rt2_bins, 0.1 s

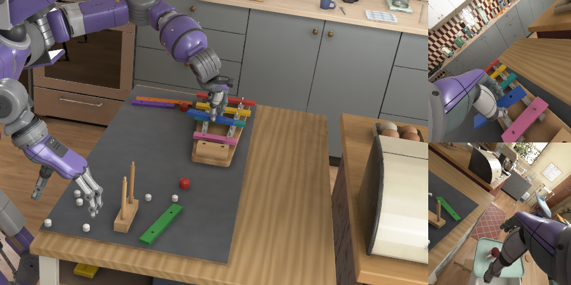R 388 -433 1097, 0 0 -100, 100 0 0, 96, tips 15 -12 123, 21 106 124, 4 106 125, -13 107 122. L 589 277 981, 0 0 -100, -24 -97 0, 23, tips 15 -27 124, 24 -66 126, 6 -65 126, -10 -43 57. Base. Camera 723 -1346 1767, -7 88 -48, 98 14 12

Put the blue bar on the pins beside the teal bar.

0 128 128 128 128 128 128 0 128 128 128 128 128 128 128 128 128 128 128 128 132 137 126 128 128 141 233 128 128 128 128 128 128 128 128 128 128 128 128 128 128 128
